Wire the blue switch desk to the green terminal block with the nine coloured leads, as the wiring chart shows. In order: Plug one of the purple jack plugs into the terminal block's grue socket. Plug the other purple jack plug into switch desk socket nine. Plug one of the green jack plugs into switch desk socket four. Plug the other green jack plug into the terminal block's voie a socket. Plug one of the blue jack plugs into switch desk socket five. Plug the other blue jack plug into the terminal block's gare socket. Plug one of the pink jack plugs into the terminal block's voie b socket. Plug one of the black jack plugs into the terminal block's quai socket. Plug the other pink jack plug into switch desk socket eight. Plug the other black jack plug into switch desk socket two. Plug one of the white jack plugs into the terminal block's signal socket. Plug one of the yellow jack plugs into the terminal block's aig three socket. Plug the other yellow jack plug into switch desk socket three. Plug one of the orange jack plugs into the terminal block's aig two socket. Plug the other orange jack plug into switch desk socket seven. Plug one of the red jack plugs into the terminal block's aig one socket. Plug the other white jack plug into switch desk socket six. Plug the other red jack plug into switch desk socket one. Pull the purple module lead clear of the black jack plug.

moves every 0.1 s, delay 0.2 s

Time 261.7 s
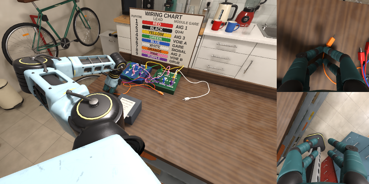C543 R608581199500600500518500402024t519480631i519520631m481520631r481480631e577540130 L457624386467594511532500595000t518509630i519493630m481492630r481509630e425551326 E566544

Li500497500m500498500r500502500
hold
hold
Lm500501500
hold
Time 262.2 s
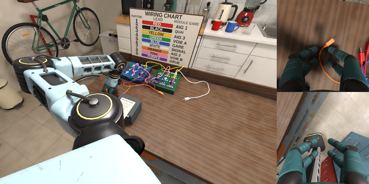C543 R608581199500600500518500402024t519480631i519520631m481520631r481480631e577540130 L457624386467594511532500595024t518520631i519480631m481479631r481521631e425551326 E566544

L500497499
L500491499
L499485499e498501497
L499476499e497501496
L499470499e497500496
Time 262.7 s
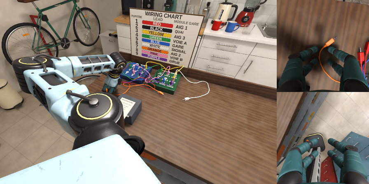C543 R608581199500600500518500402024t519480631i519520631m481520631r481480631e577540130 L457623386467594511532500595024t518520631i519480631m481480631r481521631e425551326 E566544

L499470499e497497497
L499474499e499498499
L499483499
hold
hold
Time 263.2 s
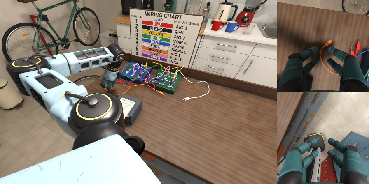C543 R608581199500600500518500402024t519480631i519520631m481520631r481480631e577540130 L457612386467594511532500595024t518520631i519480631m481480631r481521631e424551324 E566544

hold
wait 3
L500500500
hold
hold
hold
